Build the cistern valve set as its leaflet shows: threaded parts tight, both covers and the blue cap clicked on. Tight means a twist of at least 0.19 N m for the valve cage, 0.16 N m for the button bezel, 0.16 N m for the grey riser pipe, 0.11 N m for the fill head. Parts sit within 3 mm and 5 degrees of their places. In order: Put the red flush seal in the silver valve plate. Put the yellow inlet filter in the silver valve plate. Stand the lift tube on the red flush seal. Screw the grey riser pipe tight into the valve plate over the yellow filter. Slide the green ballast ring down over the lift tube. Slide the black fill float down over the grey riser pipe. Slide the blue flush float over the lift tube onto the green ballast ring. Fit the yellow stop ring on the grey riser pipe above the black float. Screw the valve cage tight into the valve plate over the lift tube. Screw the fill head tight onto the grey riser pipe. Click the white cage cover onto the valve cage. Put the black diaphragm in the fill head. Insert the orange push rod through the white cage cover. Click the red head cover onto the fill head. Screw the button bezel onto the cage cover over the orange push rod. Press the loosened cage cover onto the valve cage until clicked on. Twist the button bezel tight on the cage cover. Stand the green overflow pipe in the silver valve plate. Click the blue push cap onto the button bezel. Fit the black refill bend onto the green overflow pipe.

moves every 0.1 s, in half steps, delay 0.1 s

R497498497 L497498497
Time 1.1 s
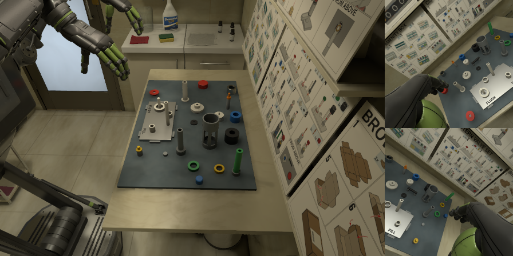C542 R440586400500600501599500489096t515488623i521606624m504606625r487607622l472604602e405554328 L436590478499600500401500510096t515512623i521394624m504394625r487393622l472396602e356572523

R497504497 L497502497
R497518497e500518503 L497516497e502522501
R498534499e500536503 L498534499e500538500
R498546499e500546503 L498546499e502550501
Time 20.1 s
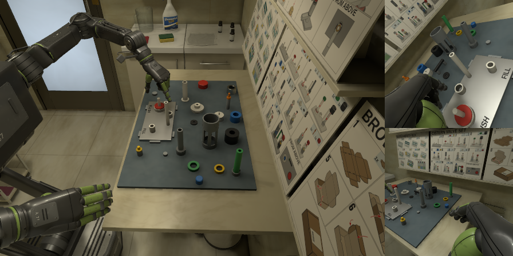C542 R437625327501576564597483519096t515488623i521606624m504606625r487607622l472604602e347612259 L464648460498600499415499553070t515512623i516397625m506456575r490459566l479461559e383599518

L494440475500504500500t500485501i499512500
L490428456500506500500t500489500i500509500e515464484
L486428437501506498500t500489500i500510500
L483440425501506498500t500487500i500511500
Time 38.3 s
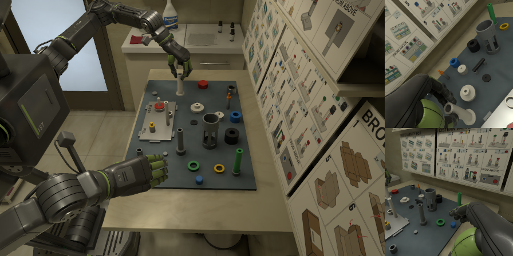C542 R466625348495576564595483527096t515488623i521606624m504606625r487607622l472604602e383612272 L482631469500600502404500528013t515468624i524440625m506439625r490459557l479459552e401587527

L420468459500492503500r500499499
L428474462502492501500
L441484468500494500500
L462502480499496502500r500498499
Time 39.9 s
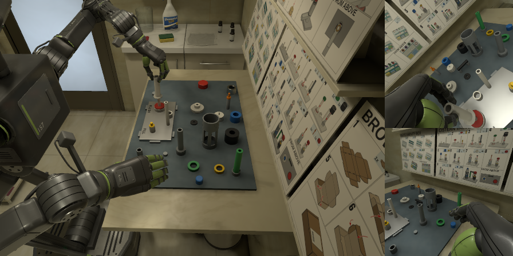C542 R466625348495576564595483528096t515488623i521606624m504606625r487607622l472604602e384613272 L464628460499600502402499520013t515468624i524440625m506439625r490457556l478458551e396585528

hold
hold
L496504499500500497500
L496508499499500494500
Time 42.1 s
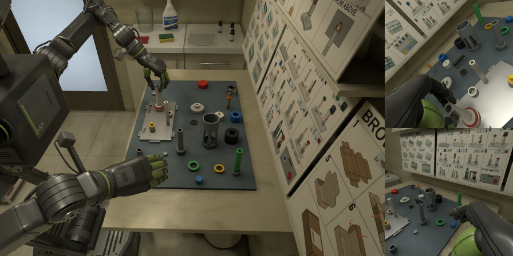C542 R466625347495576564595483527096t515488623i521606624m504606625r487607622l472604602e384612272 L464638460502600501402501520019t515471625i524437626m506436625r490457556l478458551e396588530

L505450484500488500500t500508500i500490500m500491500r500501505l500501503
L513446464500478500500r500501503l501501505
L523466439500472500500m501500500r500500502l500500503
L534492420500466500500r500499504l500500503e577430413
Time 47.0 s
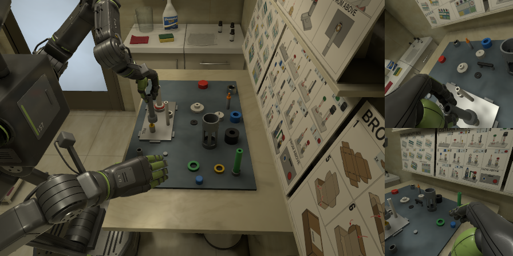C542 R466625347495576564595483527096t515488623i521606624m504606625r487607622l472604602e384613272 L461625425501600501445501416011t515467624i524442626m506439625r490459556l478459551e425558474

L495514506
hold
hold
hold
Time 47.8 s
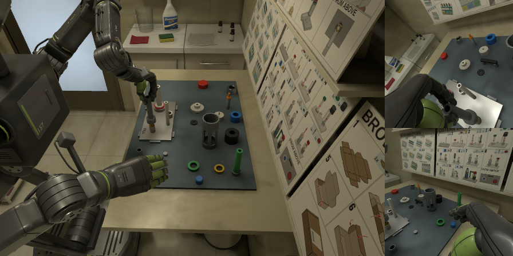C542 R466625347495576564595483527096t515488623i521606624m504606625r487607622l472604602e384612272 L461629424500600502447502415011t515467624i524442626m506439625r490457556l478458551e426559472

L499516502502500501500
hold
hold
hold
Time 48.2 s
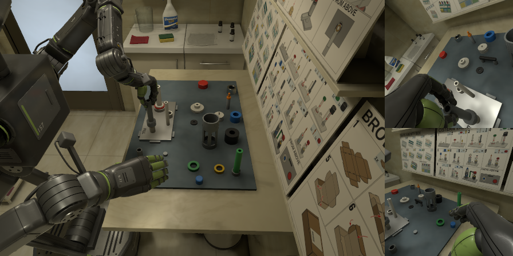C542 R466625347495576564595483527096t515488623i521606624m504606625r487607622l472604602e384612272 L461631424499600503447502415011t515467624i524442626m506439625r490457556l478458551e427560472

hold
L499500502
L499502502
L499506502
L497508503
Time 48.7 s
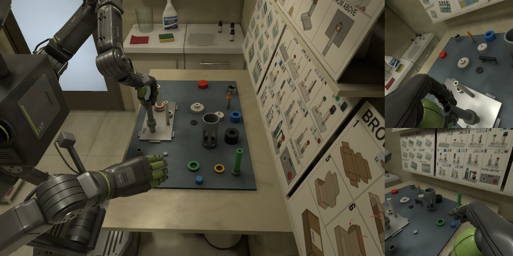C542 R466625347495576564595483527096t515488623i521606624m504606625r487607622l472604602e384612272 L461632424499600503447502415011t515467624i524442626m506439625r490457556l478458551e427560471

L497506503
hold
hold
hold
L497506500
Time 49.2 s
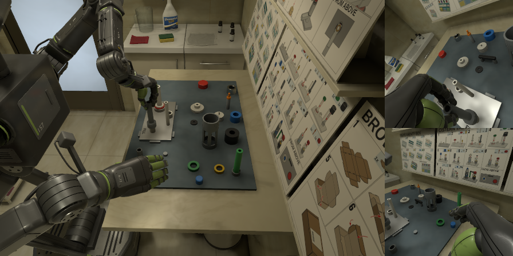C542 R466625347495576564595483527096t515488623i521606624m504606625r487607622l472604602e384612272 L461633424499600503447502415011t515467624i524442626m506439625r490457556l478458551e428560471

L497512500
L497508503
hold
hold
L497500503500544500500
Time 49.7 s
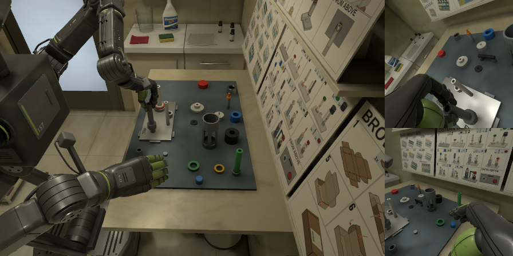C542 R466625347495576564595483527096t515488623i521606624m504606625r487607622l472604602e384612272 L461635424499600503447502415011t515467624i524442626m506439625r490457556l478458551e428561471

L496500502500588500500e483500566
L496500502500604500500t500489497
L496500502500606500500e477522599
L496500502499608502500
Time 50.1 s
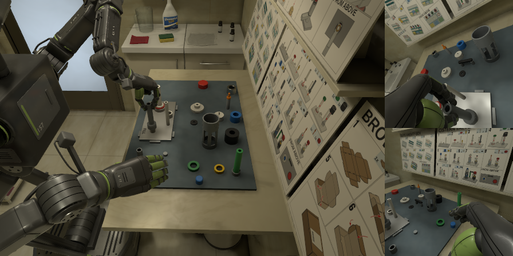C542 R466624347495576564595483527096t515488623i521606624m504606625r487607622l472604602e384612272 L461635424500600504412502453011t515467624i524442626m506440625r490457556l478458551e425562483

L496500502497606500500e470552607
L496500502498600499500
L496500502498596499500e471554577
L497500503498590499500
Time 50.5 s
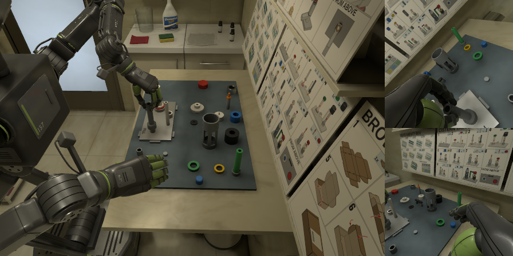C542 R466625348495576564595483527096t515488623i521606624m504606625r487607622l472604602e383612272 L461635424502600503407501537011t515467624i524442626m506440625r490457556l478458551e418574508

L497500503497584500500
L497500503499580502500
L497500503500580500500e516568518
L497500503498582499500e531586507
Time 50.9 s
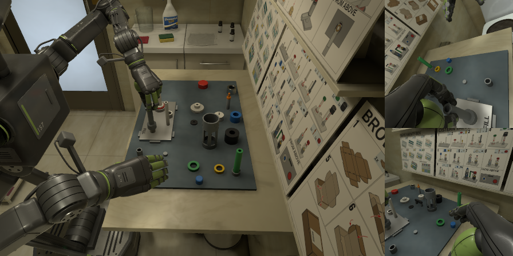C542 R466625347495576564595483527096t515488623i521606624m504606625r487607622l472604602e383612272 L460635425502600502447500585011t515467624i524442626m506440625r490457556l478458551e418587515

L499502504499590502500e544596490
L499502504499598502500
L499502504500604500500
L499500502500608500500
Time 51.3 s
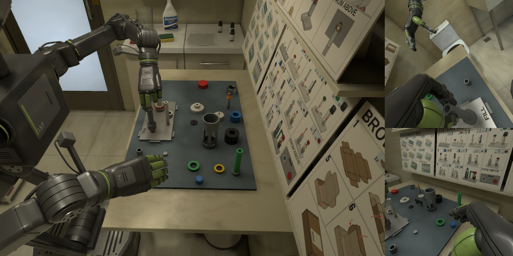C542 R466625347495576564595483527096t515488623i521606624m504606625r487607622l472604602e383613272 L460635425502600499513500599011t515467624i524442626m506440625r490457556l478458551e428602510

L499500502502608501500
L500502503502606501500e553498415
L499500502500582500500
L499500502500540500500t499488497
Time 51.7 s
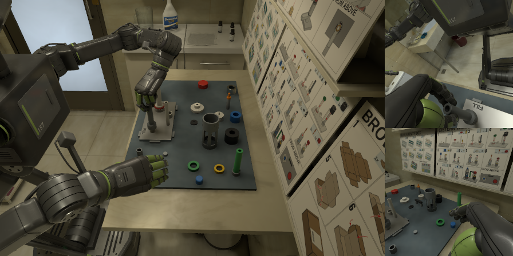C542 R466625347495576564595483528096t515488623i521606624m504606625r487607622l472604602e383612272 L460635425500600498579501561011t515467625i524442626m506440625r490457556l478458551e438603495

L499500502503512500500
L499500502503502500500
hold
L499500502500514500500t499494498i500503499m500503499
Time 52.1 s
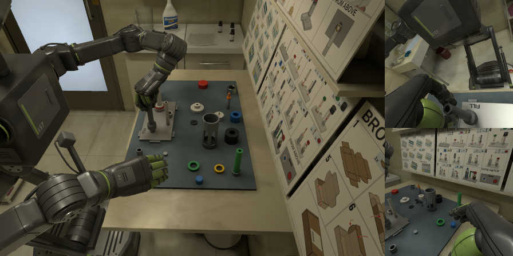C542 R466625347495576564595483528096t515488623i521606624m504606625r487607622l472604602e383612272 L460635425500600498585501552011t515467625i524442626m506440625r490457556l478458551e439603493

L499500502501540498500t500501500i500501500m500501500e514496467
L499500502503522500500t500502500i500498500m500498500
L497500500503464500500t500504500i500496500m500496500
L496500502503420500500t499506500i500491500m500492500r500501502l500501501e469498565
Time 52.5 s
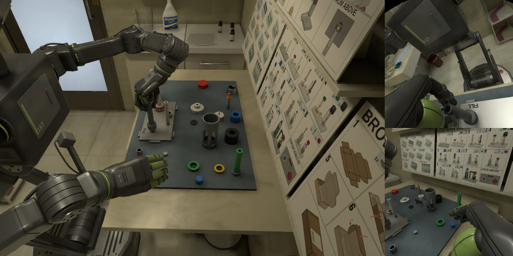C542 R466625347495576564595483527096t515488623i521606624m504606625r487607622l472604602e383612272 L461636425500600499590501543015t515470625i524441626m506439625r490457556l478458551e440603492

L497498503503406500500t500505499i500491499m500495500r500503503l501503503
L497496500500402500500t500502500i500495500r500502506l500501504e454490573
L498496499500402500500r500501504l500501503
L497496500500404500500t500499500r500500503l500499504
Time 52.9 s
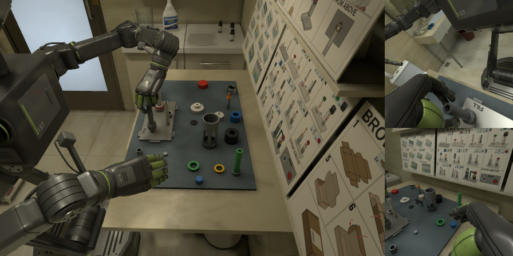C542 R466624348495576564595483528096t515488623i521606624m504606625r487607622l472604602e383612272 L460636425500600501541499591027t515474625i524432625m506433625r490460560l478460554e430601507

L499496502500404500500i500501500r500500502l501501505e450474552
L499496502498404499500r500500502
L499496502498408499500r500500502
L497498500500412500500r500500502
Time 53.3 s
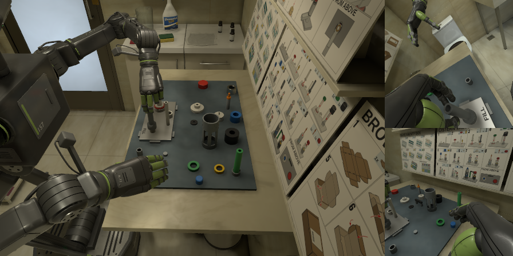C542 R466625347495576564595483527096t515488623i521606624m504606625r487607622l472604602e383612272 L461636425500600502470499595025t515473624i524433626m506433625r490460563l479461559e421595516

L497498500500412500500r500500502e488454496
L500498500498410499500r500500502
L499496502498408499500
L499496502500408500500
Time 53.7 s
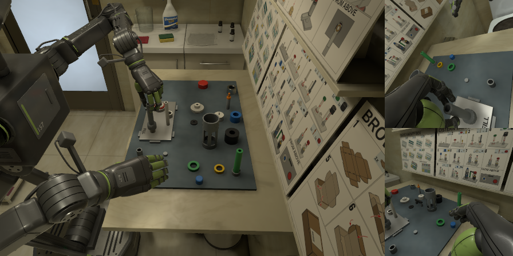C542 R466625347495576564595483527096t515488623i521606624m504606625r487607622l472604602e383612272 L461636425500600501417499556025t515473624i524433626m506433625r490460566l479461559e421585512

L499498502500406500500e531446430
L499498502500402500500
L499498502503402500500
L499498502503408500500
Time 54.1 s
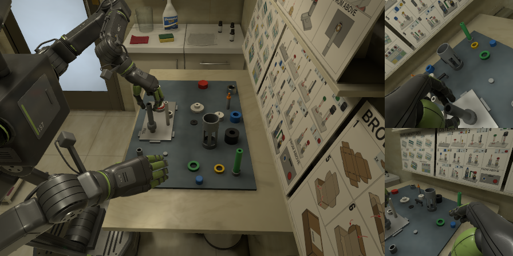C542 R466625347495576564595483528096t515488623i521606624m504606625r487607622l472604602e384612272 L461635425501600500401501488025t515473624i524433626m506433625r490460566l479461559e428575496

L499498502503442500500
hold
L496498505499496502500
hold
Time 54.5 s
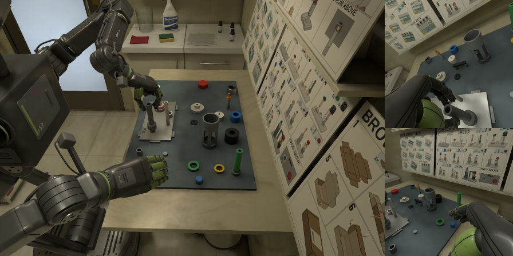C542 R466625347495576564595483527096t515488623i521606624m504606625r487607622l472604602e384612272 L461635425501600501411501455025t515473624i524433626m506433625r490460566l479461559e431573489

L497498500500500500500
hold
L499498502500496500500t500495500i500506500m500505500
L497500503500474500500e504490475
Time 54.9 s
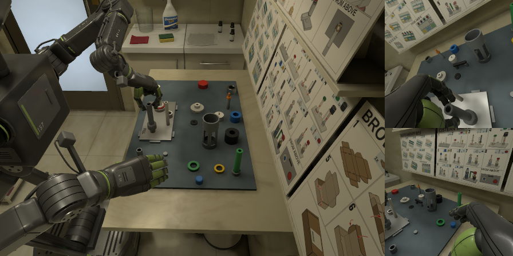C542 R466625347495576564595483528096t515488623i521606624m504606625r487607622l472604602e384612272 L461635425501600501411501455025t515473624i524433626m506433625r490460566l479461559e431573489

L497500503500452500500t500495500i500506500m500505500
L497498500500442500500t500501500i500507500m500505500e499464440
L499498502500438500500t500501500i500506500m500505500e486448435
L497496503500438500500m500505500e482452437
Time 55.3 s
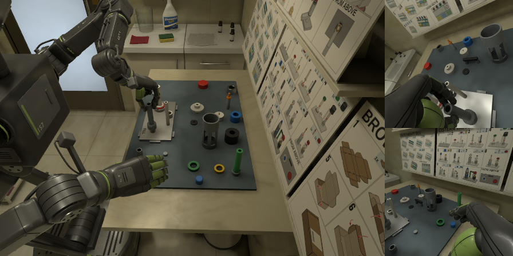C542 R466625347495576564595483527096t515488623i521606624m504606625r487607622l472604602e383612272 L461635425500600501428501431015t514470625i524440626m506439626r490460566l479461559e432569481

L496498502500450500500i499500499m500506500e486468450
L496498502500508500500t501494499i499504499m500502499
L497500500499568502500t501490498i498506498m500504497r500499498l500500498
L497500500499596502500t501487496i498509497m500506496r500500497
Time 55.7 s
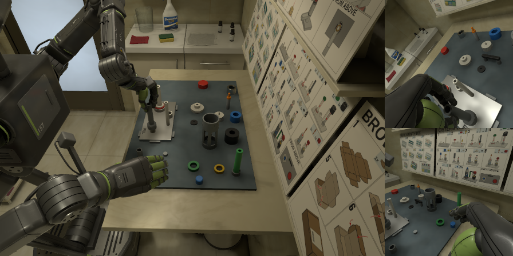C542 R466625347495576564595483528096t515488623i521606624m504606625r487607622l472604602e384613272 L461635425500600501442501418014t515470625i524442626m506441626r490460566l479461559e428562476

L497500500500602500500l501500497
L498500499500602500500r500500497l501499497
L498498499498602499500r500500497
L496498499498602499500m500504498r500500497l500500498e471546597
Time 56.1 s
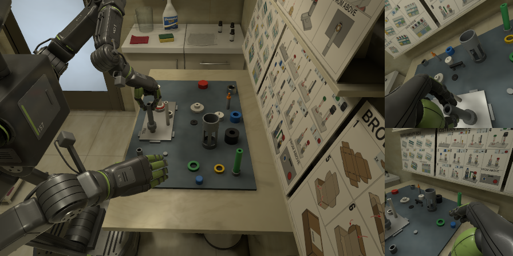C542 R466625347495576564595483527096t515488623i521606624m504606625r487607622l472604602e384613272 L461635424500600502402500480012t515469624i524443626m506442625r490460562l479460556e424569496

L496498502498598499500r500500497l500500498
L496498502500594500500
L496498502500590500500t499490498i499507498r500499497l500499498
L497498500498586499500t499489497l500499498e486544540
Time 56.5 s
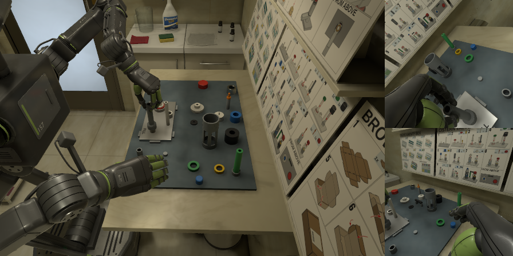C542 R466625347495576564595483527096t515488623i521606624m504606625r487607622l472604602e383612272 L461636424500600502414499550012t515469624i524443626m507442625r491460559l479460554e419580512

L497498500498584499500i499508497
L497498503500584500500r499499499e517566514
L497500503500588500500i498507498r499499499l500499499
L497500503500592500500t499492498i498504499m500502499
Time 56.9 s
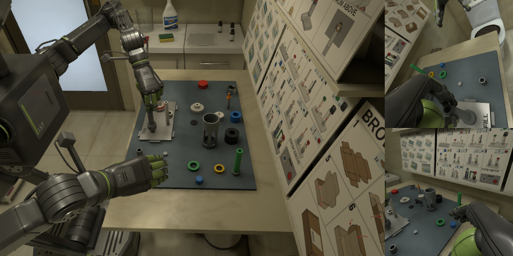C542 R466625347495576564595483527096t515488623i521606624m504606625r487607622l472604602e383612272 L461636424500600502461498592011t515469624i525444625m507442625r490459557l479459552e421592515

L499498502500596500500t499492498i498505498m500503499r500499499
L499500502500600500500t499491497i498507497
L497500503500600500500t500489497r500499499
L497500503500600500500m499504499e551508431
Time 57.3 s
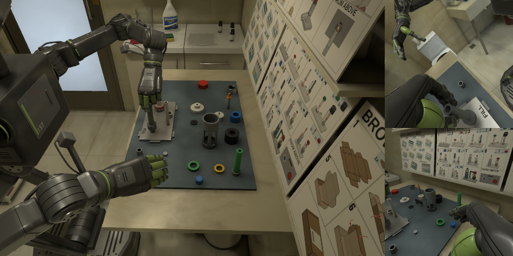C542 R466625347495577564595483527096t515488623i521606624m504606625r487607622l472604602e383612272 L460636424500600501532499595012t515469624i524443626m507442625r490458556l478458551e431600506

L499498502501602498500i499508497
L499498502501592498500t499489497
L499498502503554500500
L497498503503520500500
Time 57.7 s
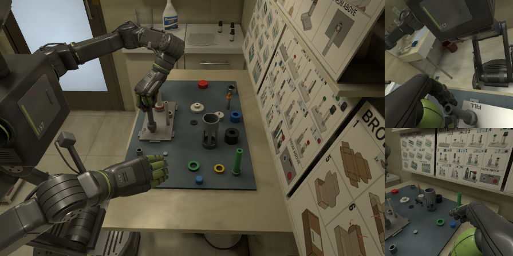C542 R466625347495576564595483528096t515488623i521606624m504606625r487607622l472604602e383613272 L460636425499600500584501554011t516469624i525444625m506442625r490457556l478458551e439601492

hold
hold
L499498502503526500500t499494498i498504498m500501499
L499498502501542498500t500498500i500501500m500501500e516490461
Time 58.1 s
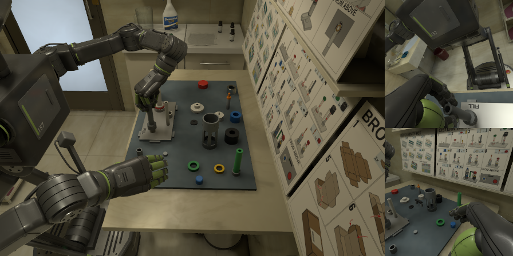C542 R466625347495576564595483528096t515488623i521606624m504606625r487607622l472604602e383612272 L460636425500600500587500548010t515469624i525444625m506442626r490457556l478458551e440601490

L497498500501492498500t500501500i500499500m500499500
L497498500501430498500t500503500i500497500m500497500
L497498503501400498500t500505500i500494500m500493500r500500501e460496578
L499498502500396500500t500506500i500489500m500492500r500503503l500501501
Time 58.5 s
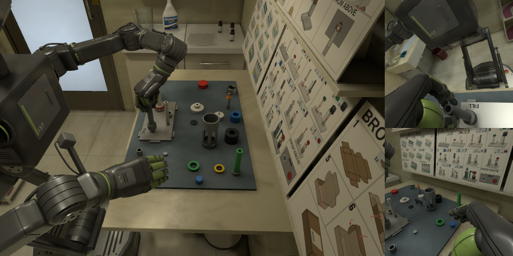C542 R466625347495576564595483527096t515488623i521606624m504606625r487607622l472604602e383612272 L460636424500600502576499565016t515471624i525441626m506440626r490457556l478458551e436600498

L499496502498394499500t500504500i499492500r500502506l501502505
L499498502498394499500t500499500i499496500m501497500r500501504l500502504e444476566
L499498502498396499500r500500503l501502504
L499498502498400499500r500500502l501502503e451456538
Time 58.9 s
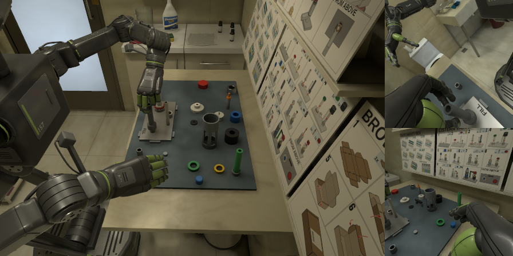C542 R466625347495576564595483527096t515488623i521606624m504606625r487607622l472604602e383612272 L461636424500600502507498600027t515475624i524433626m506433626r490459561l478460555e425596512

L499496502498406499500l501501503
L497496500500412500500r500500502
L498498499500416500500r500500502e486450492
L500498500500416500500r500500502l500499501
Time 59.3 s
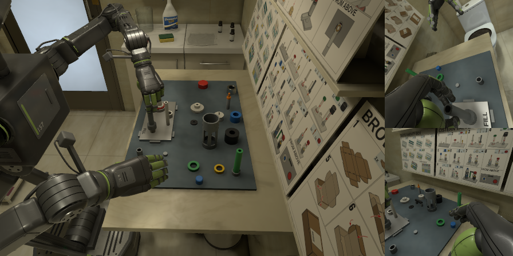C542 R466625347495576564595483527096t515488623i521606624m504606625r487607622l472604602e383612272 L461636424499600502441498581025t515473624i524433626m507433626r490460563l479462558e419585514

L499498502500414500500r500500502
L499498502500408500500r500500502l500499501
L499498502501406498500e524444432
L499498502501434498500
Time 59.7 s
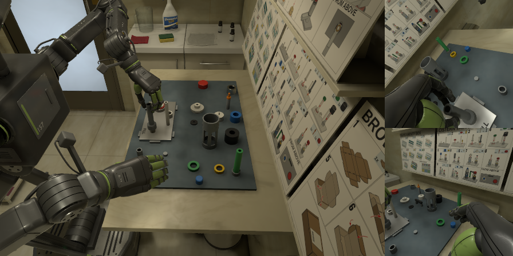C542 R466625347495576564595483528096t515488623i521606624m504606625r487607622l472604602e383612272 L461636424499600501404499527025t515473624i524433626m507433626r490460566l479461559e422574504

L497496500501472498500
L497498503
hold
hold
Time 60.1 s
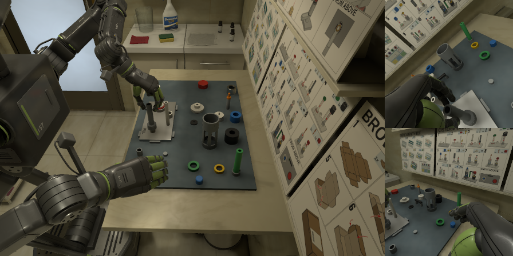C542 R466625347495576564595483527096t515488623i521606624m504606625r487607622l472604602e384612272 L461635424500600501400500506025t515473624i524433626m507433626r490460566l479461559e423572501

hold
hold
L497498500
hold
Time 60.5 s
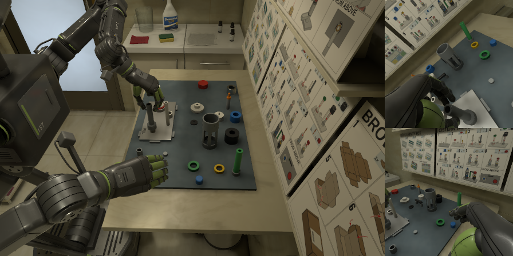C542 R466625347495576564595483528096t515488623i521606624m504606625r487607622l472604602e384612272 L461635424500600501400500506025t515473624i524433626m507433626r490460566l479461559e423572501

L496500502
hold
hold
L499498502500454500500t500495500i500506500m500506500
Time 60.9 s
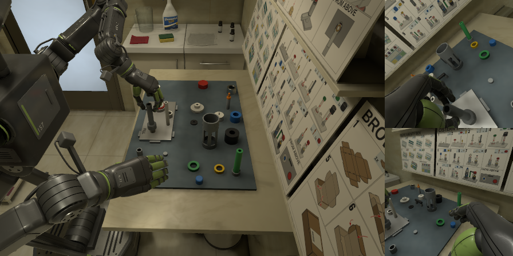C542 R466625347495576564595483527096t515488623i521606624m504606625r487607622l472604602e384612272 L461636424500600501400500506025t515473624i524433626m507433626r490460566l479461559e423572501

L497498503500408500500e526460413
L499496502500392500500i500506500m500506500
L499496502501392498500t500496500i500506500m500506500
L497498503501392498500t500501500i500506500m500506500e521482407
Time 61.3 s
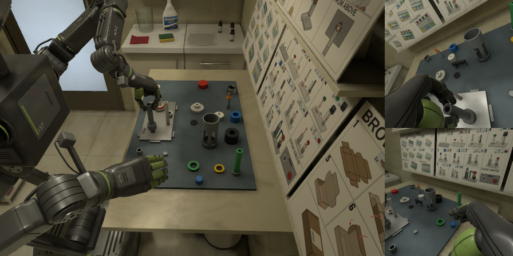C542 R466625347495576564595483527096t515488623i521606624m504606625r487607622l472604602e384613272 L461635424500600500422500438015t515469625i524440626m507439626r490460566l479461559e429566482

L496498505500404500500m500501499e504472418
L496498505500478500500t500495499i499502499m499504498r500500499
L496500502500556500500t501490498i499503498m499506497r500500497l500500498e484490533
L496500502500594500500t501487497i498504498m499508497e485510570
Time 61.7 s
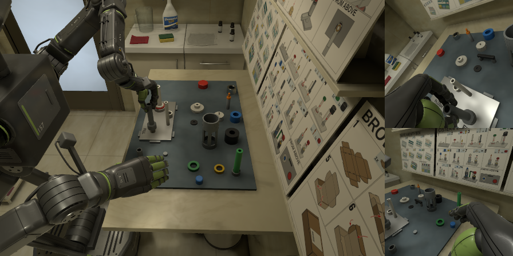C542 R466625347495576564595483528096t515488623i521606624m504606625r487607622l472604602e384612272 L461636424500600500435500424012t516468624i524442626m506440626r490460565l479461559e428562476

L497498500500600500500t500489497i499506498r500500497l501500497
L497498500500602500500m500506497r500500497
L499498502500602500500t498490497i499507497r500500497l501499498
L496498502500602500500r500500497l500500498e471548597
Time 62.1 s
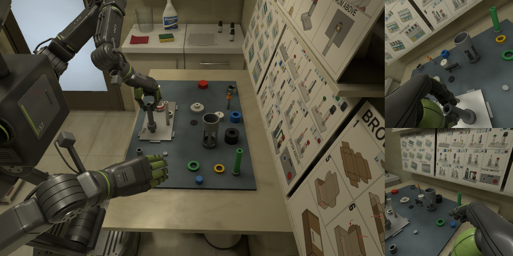C542 R466625347495576564595483527096t515488623i521606624m504606625r487607622l472604602e384612272 L461636424499600501401499489011t517467624i524442625m506441626r490460561l479460556e424569496

L496498502498600499500
L496498502498596499500i499505498r500500497l500500498
L497498503498592499500e478548556
L499498502498588499500
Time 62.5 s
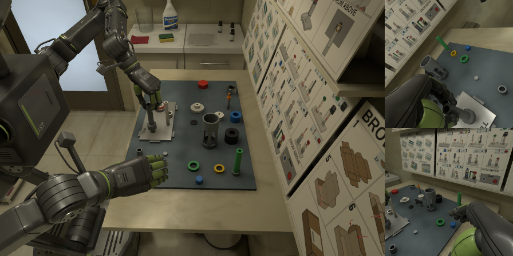C542 R466625347495576564595483527096t515488623i521606624m504606625r487607622l472604602e383612272 L461636424499600502418498557011t516467624i524442625m506440626r490460558l479460553e419580512

L499498502497586500500t498490496r500499498l500499498
L499498502497586500500e519576515
L499498502498590499500e533588501
L499498502498596499500r499499499l500499499
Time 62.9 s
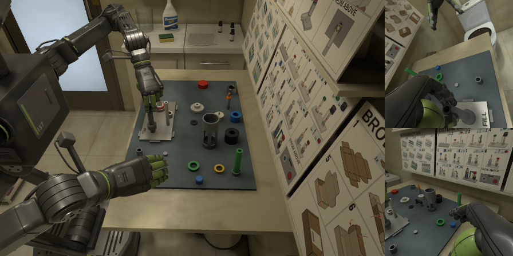C542 R466625347495576564595483527096t515488623i521606624m504606625r487607622l472604602e383612272 L460636424500600502470498595011t515468624i524443625m506440626r490459557l478459552e422594515

L499498502500598500500
L499498502500600500500
L499498502500600500500i499504499r500498499
L497498500500600500500e552512429
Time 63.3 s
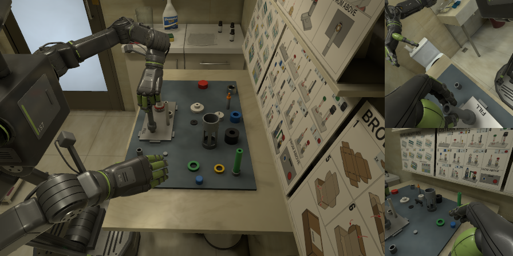C542 R466625347495577564595483527096t515488623i521606624m504606625r487607622l472604602e384613272 L460636425500600501543499590011t515468624i524443625m506440625r490458556l478458551e432602505

L497498500500602500500e547496422
L497498500500590500500e539488426
L498496499503550500500
L498496499503516500500
